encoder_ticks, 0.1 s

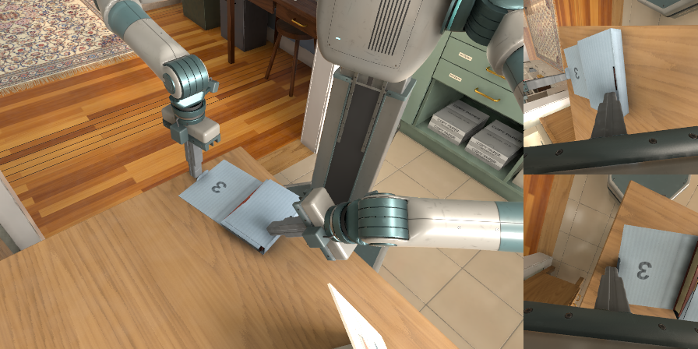R joints 83 48 -98 120 -101 81 -101, 508 -229 23, -1 -1 -100, 11 99 -1, 0. L joints 68 40 -83 103 -79 50 -134, 562 23 42, -6 -71 -70, 6 70 -71, 0. Torso joints 749. Base. Camera 977 206 669, -61 -33 -72, -52 85 5
2996,2589,929,3409,904,2975,902,0,2821,2504,1100,3224,1155,2614,523,0,749,0,0,2048

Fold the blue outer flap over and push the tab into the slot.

3001,2565,925,3349,906,2990,868,0,2813,2500,1095,3216,1147,2611,518,0,748,0,0,2048
